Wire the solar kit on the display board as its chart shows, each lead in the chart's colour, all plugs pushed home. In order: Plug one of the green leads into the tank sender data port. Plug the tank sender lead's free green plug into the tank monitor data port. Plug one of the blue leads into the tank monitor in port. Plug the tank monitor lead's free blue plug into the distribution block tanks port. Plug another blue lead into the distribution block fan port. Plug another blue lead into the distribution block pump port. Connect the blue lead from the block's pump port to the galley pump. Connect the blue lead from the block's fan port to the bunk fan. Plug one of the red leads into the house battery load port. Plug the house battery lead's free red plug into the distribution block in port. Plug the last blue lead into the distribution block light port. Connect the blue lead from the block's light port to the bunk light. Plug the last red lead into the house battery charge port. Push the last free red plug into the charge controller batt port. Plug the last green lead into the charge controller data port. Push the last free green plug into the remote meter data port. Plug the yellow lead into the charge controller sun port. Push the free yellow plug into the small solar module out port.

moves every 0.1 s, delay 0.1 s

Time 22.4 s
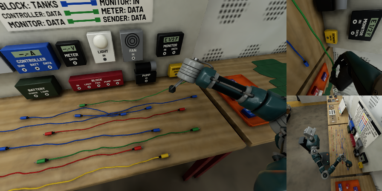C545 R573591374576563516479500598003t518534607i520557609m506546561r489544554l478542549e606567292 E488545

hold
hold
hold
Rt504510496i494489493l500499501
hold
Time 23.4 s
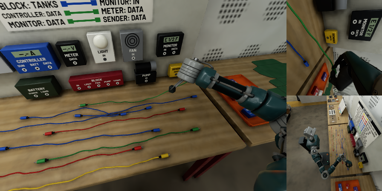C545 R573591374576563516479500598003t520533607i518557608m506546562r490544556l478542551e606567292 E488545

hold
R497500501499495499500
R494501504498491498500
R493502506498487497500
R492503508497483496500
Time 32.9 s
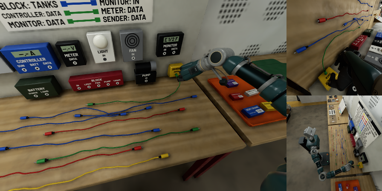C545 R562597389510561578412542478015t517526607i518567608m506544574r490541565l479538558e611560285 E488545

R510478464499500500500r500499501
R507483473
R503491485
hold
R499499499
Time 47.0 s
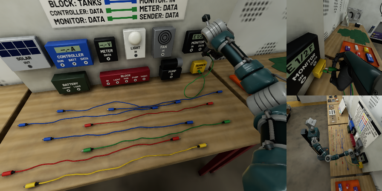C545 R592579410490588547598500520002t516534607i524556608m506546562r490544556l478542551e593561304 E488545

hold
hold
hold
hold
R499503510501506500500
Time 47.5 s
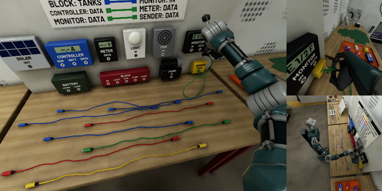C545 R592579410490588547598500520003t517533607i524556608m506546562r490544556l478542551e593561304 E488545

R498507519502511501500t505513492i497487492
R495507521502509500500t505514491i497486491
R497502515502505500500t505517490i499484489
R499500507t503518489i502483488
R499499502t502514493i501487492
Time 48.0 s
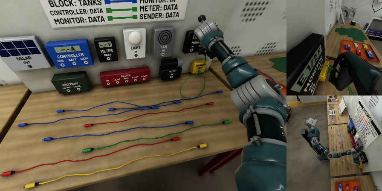C545 R591582418495587550600501509002t520534606i520557609m506546562r490544556l478542551e583561311 E488545

Rt502512494i502489494
R499499499500500499500
Ri501489493
hold
hold
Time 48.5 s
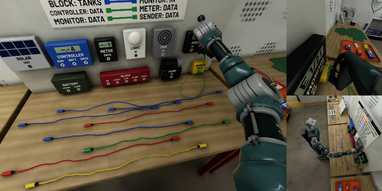C545 R591582419495586550600501508002t521534606i520557609m506546562r490544556l478542551e582560312 E488545

hold
hold
R497499497498496500500
R495499495496491499500
R495499496496491499500
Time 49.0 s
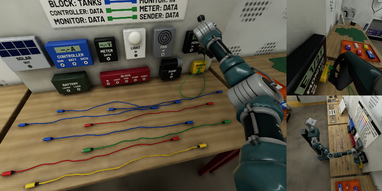C545 R591582419495587550600501509002t521534606i520557609m506546562r490544556l478542551e582560312 E488545

R495499498496494499500
R495499499
R496499499500498500500t500511494i501488493
R499499498500499500500
hold
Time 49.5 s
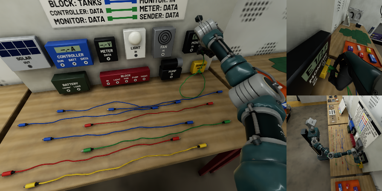C545 R589582419491590544598500520002t521534606i520557609m506546562r490544556l478542551e583560312 E488545

hold
hold
R500500499
R500501500
R500500501
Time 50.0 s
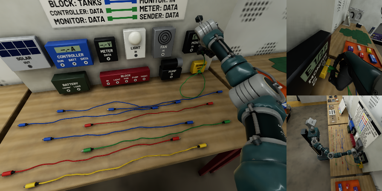C545 R589582419491590543598500521002t521534606i520556609m506546562r490544556l478542551e583560312 E488545

R499499502
R498498502
R498498501
R499496500
R500494500
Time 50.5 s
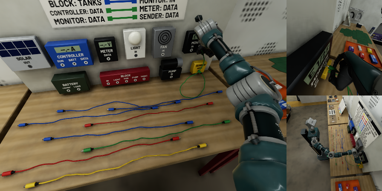C545 R589582420491590543598500521002t521534606i520556609m506546562r490544556l478542551e581559313 E488545

R500492500
R500492500t501513494i501487491
Rt502515492i502484489
R499499499t503518490i503483487
Rt503520488i504481486
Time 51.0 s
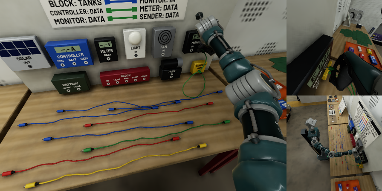C545 R589580421491590543598500521002t519534607i518556609m506546562r490544556l478542551e580558314 E488545

Rt504522486i505480484
Rt504524484i506478482
hold
hold
hold
hold
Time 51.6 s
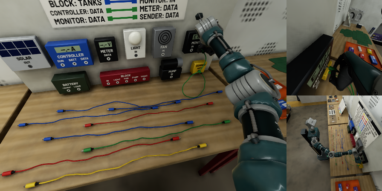C545 R589580421491590543598500521002t519534607i518556609m506546562r490544556l478542551e580558314 E488545

R499498501
R499497503
R498497504
R498498504
R498498505
R498498506
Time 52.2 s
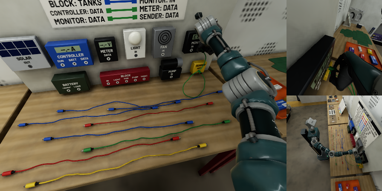C545 R589580423491590543598500521002t518534607i518556609m506546562r490544556l478542551e577557315 E488545

R498498506
R498498505
R498499503
R498500503
R498500504
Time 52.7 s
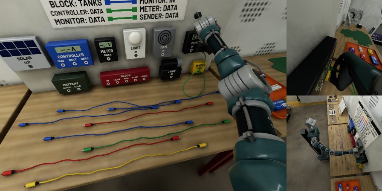C545 R589580425491590543598500521002t517534607i518556609m506546562r490544556l478542551e574556317 E488545

R498499505
Rt504524484i506477482
hold
hold
R498499504
hold
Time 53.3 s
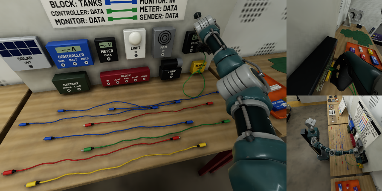C545 R589580426491590543598500520002t516534606i518557609m506546562r490544556l478542551e573556318 E488545

Rt504519489i504482487
R498499501t501507497i501493496
R499499499t500499500i500501500
R499500497t501498500
R499500495t501498500i500502500
R499499494t501497500i500502500
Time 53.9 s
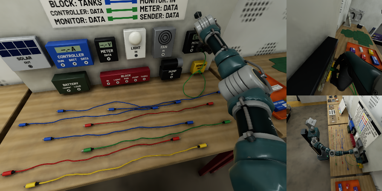C545 R589580425491590544598500521004t515533606i518558609m506546562r490544556l478542551e574556316 E488545

R500497493t500494500i499507499m500499502r500499501l500499501
R501489487t501492500i499511498m500498506r500499502
R503481478t501496500i499508499m500498507r500498506l500499504
R507478466i500503500m500499507r500499504e534501480
R509481456500500500500t501501500i500499500m500500506r500499506l501499506e541503473
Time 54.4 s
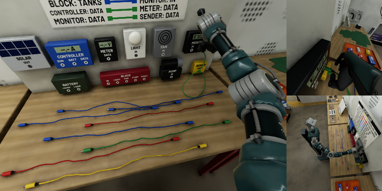C545 R590574418491589544598500521016t516525606i517569608m506543569r490541560l478540553e581557313 E488545

R510488450r500499505e541504471
R509493449r500499503l501499504
R509498449m500500501r500500502
R509500450r500500501
R508501456
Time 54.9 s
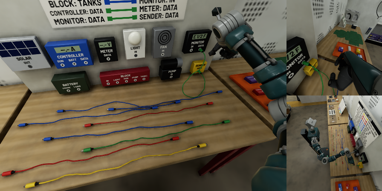C545 R595570392491589544598499520015t517526606i517568608m506543574r490540566l479539559e603559296 E488545

R506501465
R502501479
R500501492
hold
hold
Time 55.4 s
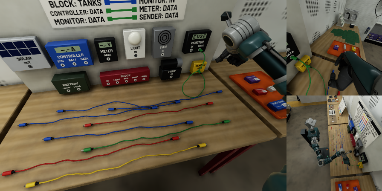C545 R597571381491589544598500520015t517526606i517568608m506543574r490540566l479539560e612559285 E488545

B500499500
B500494500
B499484500
B499473500
B499464500
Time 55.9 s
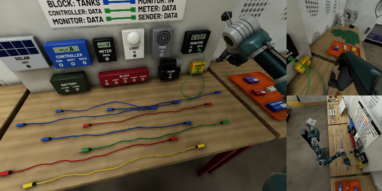C545 R598571381491589544598500520015t517526606i517568608m506543574r490540566l479539560e612559285 E488545

B499460499
B498461499
B498467500
B499476500
B500487500
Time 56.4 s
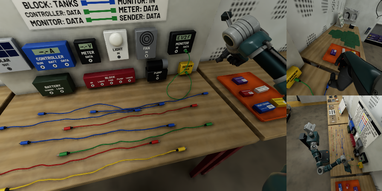C545 R597571380491589544598500521015t517526606i517568608m506543574r490540566l479539560e609559284 E488545

hold
hold
hold
hold
hold
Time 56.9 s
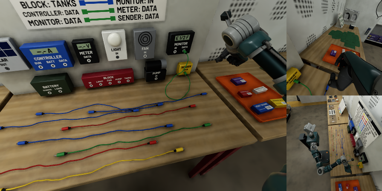C545 R597571381491589544598500521015t517526606i517568608m506543574r490540566l479539560e612559285 E488545

hold
hold
hold
hold
R499501499499498498500
R497505501497494495500
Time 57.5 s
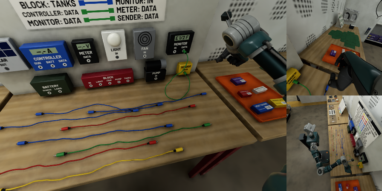C545 R598571381491590543598500521015t517526606i517568608m506543574r490540566l479539560e612559285 E488545

R495512502495489490500
R493519503492484484500e500500500
R491524504488478479500e500500500
R490529504485474475500e500500500
R489534502483471472500e500501500
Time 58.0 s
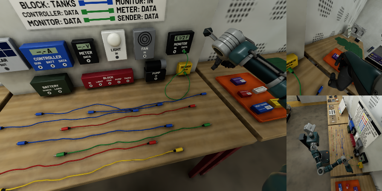C545 R595581382506596528585480549015t517526606i517568608m506543574r490540566l479539560e611559285 E488545

R490537501481468470500e500500500
R491539499480467469500e500501500
R492539497479467468500e500501500
R492537495480468469500e500501500
R494533494482470472500e499501501
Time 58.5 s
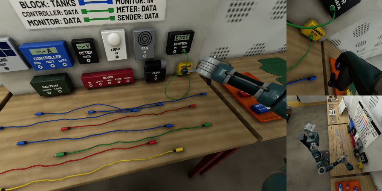C545 R593601382550586510526475593015t517526606i517568608m506543574r490540566l479539560e611560286 E488545

R495529493484474475500e500500500
R496523494486479479500
R496517495490484485500
R498511496494490491500
R499504497497495496500
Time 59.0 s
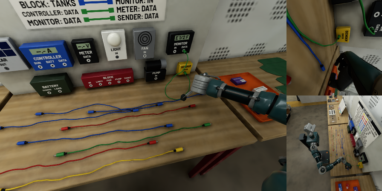C545 R592613380575564515481498598015t517526606i517568608m506543574r490540566l479539560e611560286 E488545

hold
hold
R502504500
R504511500501501500500
R504517499
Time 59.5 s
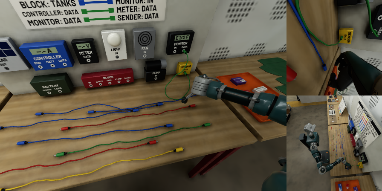C545 R592615380576563516479500598015t517526606i517568608m506543574r490540566l479539560e611560286 E488545

R502520499
R500518499
R499515499
R499510499
R499506499
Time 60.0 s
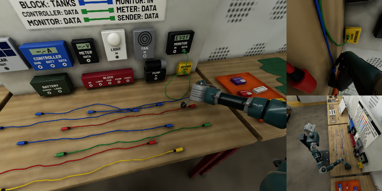C545 R593624380576563516479500598015t517526606i517568608m506543574r490540566l479539560e610563287 E488545

hold
hold
R500501499t501505500i501495500
R500499498
R500498498500500500500
Ri500495500
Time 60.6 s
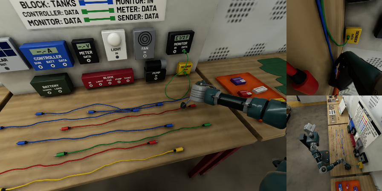C545 R593624381576563516479499598010t517529606i518565608m506543574r490540566l479539560e610564287 E488545

R499499498i500495500
Rt500501500i500495500
Rt500503500i501495500
R499498499t500504500i501495500
R499489499t501503499i501496498e501493500
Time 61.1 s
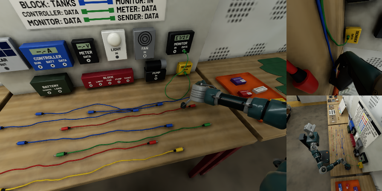C545 R593624380576563516479499598005t517532606i518559608m507543574r490540566l479539560e610564287 E488545

R499478499500499500500t501512493i502488492m500500498r500500498l500501498
R498468498500494499500t502514492i503487491m500500497r500500497l501500497
R497465497499488499500t501510495i502490494m500500497l501500497
R496465497498484498500m500500497r500500497l501500497
R496467498498483498500m500500497r500500497
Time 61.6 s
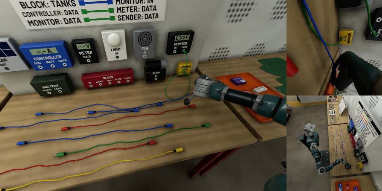C545 R593615380575563521473500596002t518533606i518558608m507543572r490540564l479539557e613559283 E488545

R494468498498482498500m500500497r500500497l500500498
R492469498498481498500t501513493i503488492m500500497r500500497l500500498
R490469499498481499500t501515491i503486490m500500497l500500498
R488471499498482499500t501517489i503483488m500500497r499501497l500501498
R486472500498482498500t502519488i503481486m500500497
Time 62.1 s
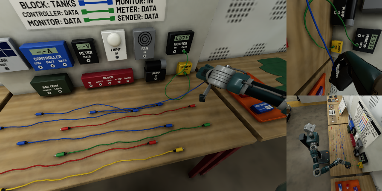C545 R589596380566561544441506580002t518534606i520558608m507544566r491540559l479539553e618554273 E488545

R484473501498482498500t502521486i503479484m500501498l500501499
R483475503498482498500t502522485i504479483r500501499l500501499
R481476504497481498500m500501499
R479478505497481498500r500502499l500501499
R478480507498482499500
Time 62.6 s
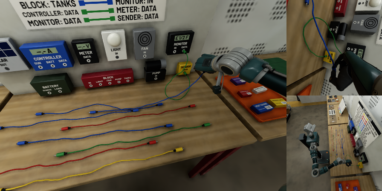C545 R581584382552561559420511559002t518534606i519558608m507544563r490541557l478541551e619552272 E488545

R478482508498482499500
R477483510498481498500
R477485512498481498500e490494518
R477488514498482498500e488494520
R478490516498482498500e485495524
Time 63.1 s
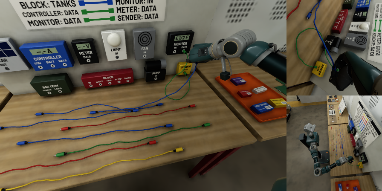C545 R567574388529563572404516525003t518534606i519558608m507545563r490543556l478542551e615550280 E488545

R479492517498481498500t502520486i504480485
R480493520498481498500t501516489i503483488m500501499r500501499
R482495522498482498500t500512492i502487491l500501499
R483498526498485498500t500509494i502489493
R484500528499488499500
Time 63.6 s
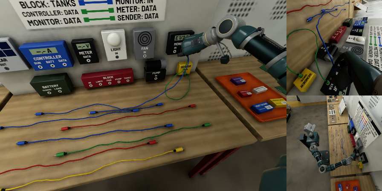C545 R556570399506566575402520491003t519534606i520558608m507546562r490544555l478542550e605548294 E488545

R488502523500493499500l500499501
R493503516
R497501508
R499499502
R499499500
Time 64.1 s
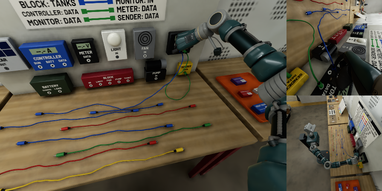C545 R551571410498566575404521479003t518534606i519558608m507546562r490544555l477542551e593548305 E488545

R499499499
hold
hold
R500509502500498500500
R500519506501497500500
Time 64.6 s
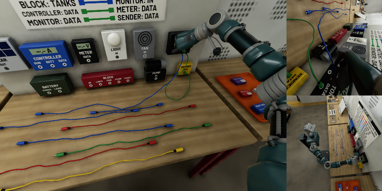C545 R551571411498566575404521479003t518534606i519558608m507546562r490544555l477542551e593548305 E488545

R497519509
R495510509
R495503505
R497501501e494497504
hold
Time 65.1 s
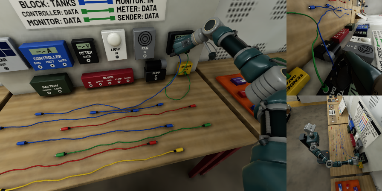C545 R550578415496566575405521477003t518534606i519558608m507546562r490544555l477542551e589551308 E488545

hold
hold
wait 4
R498499498
hold
hold
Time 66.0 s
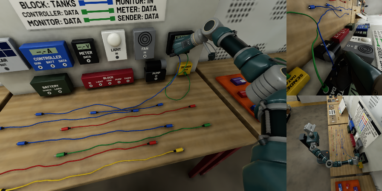C545 R550579415496566575405521477003t518534606i519558608m507546562r490544555l477542551e589551308 E488545

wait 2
R499499500
R498500501
R496500502
R497500503t502509496m500499501r500499501l501500500
R498498503
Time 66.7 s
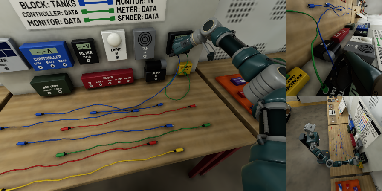C545 R549579417496566575405521477003t518534606i519558608m507546562r490544555l477542551e588551309 E488545

R498498503
R499498503t501512493i502488492
R499498504t501515492i502486491
R498499505t501517490i502484489
R497499505t501519489i502481488
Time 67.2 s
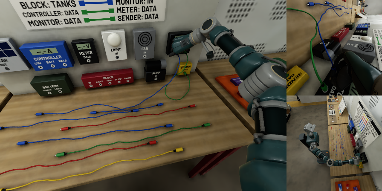C545 R549579419496566575405521477003t520534606i520558607m507545563r490543556l478542551e585551311 E488545

R498499506t501521487i504480486
R498499506t500522486i505479485
R498499506
hold
R499500504501500500500
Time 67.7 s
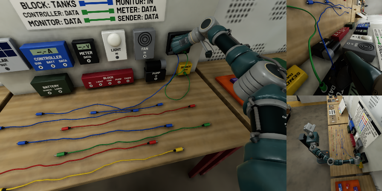C545 R548578421496566575405521477003t521534606i518558607m507545563r490543556l478542551e582551314 E488545

R499500505
R499500506
hold
R498499507
hold
